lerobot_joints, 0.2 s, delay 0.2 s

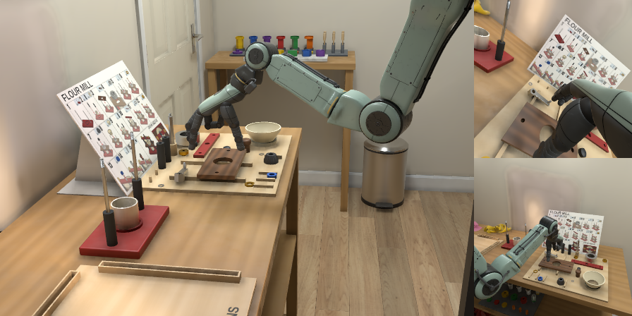R joints -18 12 104 12 -81 -18, 586 234 95, 0 1 -100, 78 62 0, 111, tips 20 -9 148, 31 121 150, 8 121 149, -13 48 79. Torso joints 741. Base. Camera -524 1048 582, 73 -58 -36, -63 -77 -3
{"j1.pos": -18.5, "j2.pos": 12.3, "j3.pos": 104.1, "j4.pos": 12.3, "j5.pos": -81.4, "j6.pos": -17.9, "grip.pos": 96, "thumb_x.pos": 19.8, "thumb_y.pos": -8.9, "thumb_z.pos": 148.5, "index_x.pos": 31.0, "index_y.pos": 121.3, "index_z.pos": 150.1, "middle_x.pos": 8.2, "middle_y.pos": 121.3, "middle_z.pos": 149.5, "ring_x.pos": -13.4, "ring_y.pos": 48.3, "ring_z.pos": 79.3, "t1.pos": 741.3, "forward.pos": 0.0, "left.pos": 0.0, "turn_left.pos": 0.0}

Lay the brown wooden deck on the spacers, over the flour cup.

{"j1.pos": -15.1, "j2.pos": 11.2, "j3.pos": 99.6, "j4.pos": 15.6, "j5.pos": -77.1, "j6.pos": -24.7, "grip.pos": 96, "thumb_x.pos": 19.9, "thumb_y.pos": -8.7, "thumb_z.pos": 148.6, "index_x.pos": 31.0, "index_y.pos": 121.2, "index_z.pos": 150.1, "middle_x.pos": 8.2, "middle_y.pos": 121.5, "middle_z.pos": 149.5, "ring_x.pos": -13.3, "ring_y.pos": 48.1, "ring_z.pos": 78.8, "t1.pos": 741.3, "forward.pos": 0.0, "left.pos": 0.0, "turn_left.pos": 0.0}
